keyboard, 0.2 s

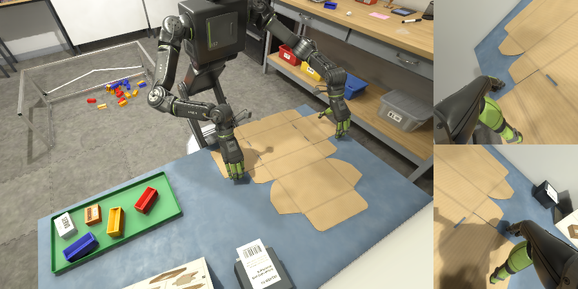R 38 733 552, -6 99 14, 41 15 -90, 96, tips 15 -12 123, 21 106 124, 4 106 125, -13 107 122, -28 104 102. L 479 731 748, -6 99 13, -41 -14 90, 96, tips 15 17 120, 21 -107 124, 4 -107 125, -13 -107 121, -28 -105 102. Base. Camera 760, -3 74 67, 100 4 0

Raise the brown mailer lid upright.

L> thumb 0 -1 0 index 0 2 0 middle 0 2 0
